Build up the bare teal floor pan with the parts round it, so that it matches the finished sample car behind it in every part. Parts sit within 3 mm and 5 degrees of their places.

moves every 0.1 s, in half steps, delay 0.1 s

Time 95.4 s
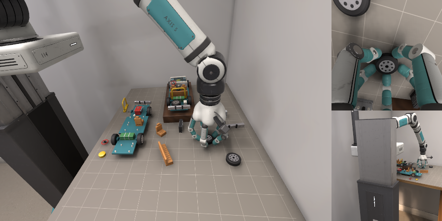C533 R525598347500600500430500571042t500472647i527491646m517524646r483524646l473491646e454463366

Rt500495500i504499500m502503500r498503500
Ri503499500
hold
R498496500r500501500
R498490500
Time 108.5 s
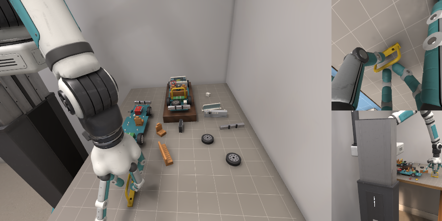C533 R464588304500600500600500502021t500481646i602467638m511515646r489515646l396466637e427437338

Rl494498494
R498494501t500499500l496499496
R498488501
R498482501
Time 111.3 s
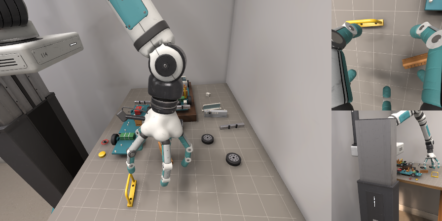C533 R485584318477596482579529555126t500427646i567478646m541557646r459557646l434478646e441442354

R554498540479454520500t500508500i489504500m493490500r507491500l511504500
R556500540477454519500t500508500i489504500m493490500r507491500l511504500
R556500540475456517500t500508500i495502500m497496500r503495500l505502500
R556500542473456516500t500508500i495501500m497496500r503496500l504501500
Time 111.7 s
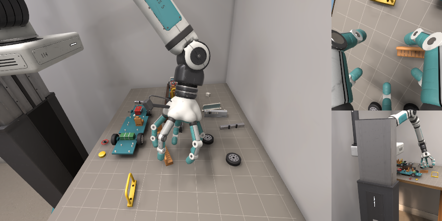C533 R498583325474587459551549571102t500436647i554483646m533545646r467546646l447483646e450449366

R556500542470456513500t500508500i497501500l502501500
R558500543468456513500t500499500i495501500m497496500r503496500l505502500
R558500543469458511500t500503500i490503499m494492499r506492499l509503499
R558500541469462509500i499500500m500500501r500499500l501500500
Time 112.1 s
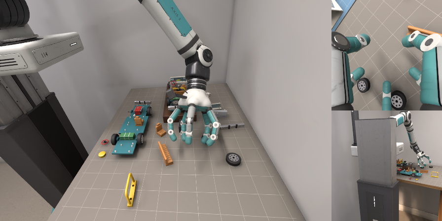C533 R511583334483572433520569570092t500442647i550484646m531542646r469542646l450484646e456458380

R553500537471466508500i499501500m500499500r500499500l501500500
R544502531474472504500t500503500i505499501m503504501r497504501l496498501
R532504522484482500500
R519508515490490500500m501502500
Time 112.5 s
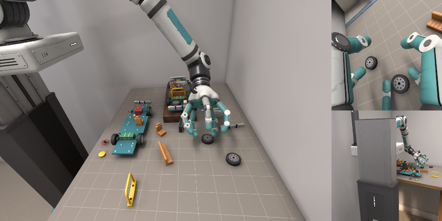C533 R522583341497557418502582557088t500446647i549484647m530541647r470541646l451484647e458468390

R509506506l499500500
hold
R499498498
hold
hold
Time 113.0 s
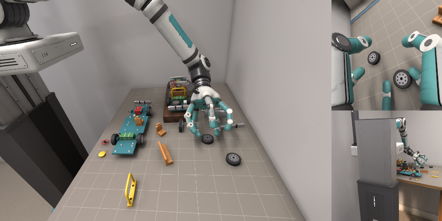C533 R525584343499554416500584554090t500447647i550484647m531543647r469543647l450484647e459472392

hold
R497498497
R497498495
hold
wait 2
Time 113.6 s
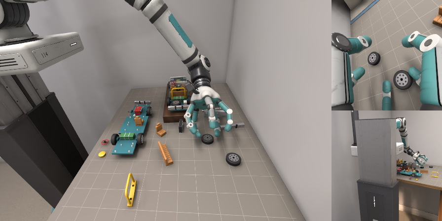C533 R525584342499554416501584554090t500447647i550484647m531543647r469543647l450484647e459472392

R500506500
R500512502
R500516502
R500514500
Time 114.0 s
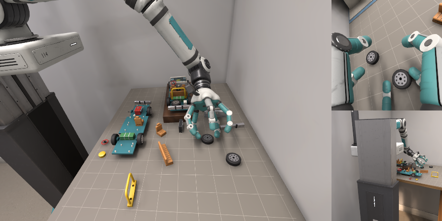C533 R525586343499554416500584554090t500447647i550484647m531543647r469543647l450484647e459474392

R499516498
R497514497t500502500i498500500m499499500r501499500l502501500
R498508500t500503499i496501499m497496499r503496499l504501499
R500504502t500508499i489503498m494491498r507491498l511503498
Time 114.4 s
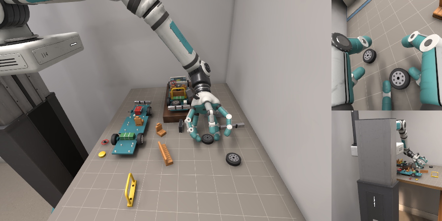C533 R525589343499554416501584554088t500448647i550484647m531542647r469542647l451484647e460477392

R498504501t500514498i481506496m488484496r512484496l519506496
Rt500515497i480506495m488484495r512484495l519507495
R498500500t500512497i484506495m488486495r512486495l516506495
Rt500493502i510497503m501508502r499508502l489497503
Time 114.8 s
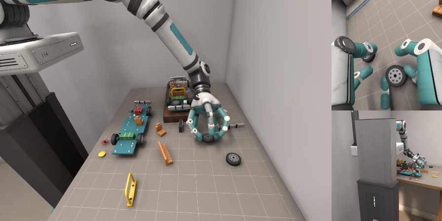C533 R525590343499554416501584554060t500463644i531490643m526528644r474528644l469490643e460478393

Rm503512504r497512504l485495505
Rm504514504r496514504
Rm501510502r500510502
Rt500501500i501500500m498501500r503501500l500499500
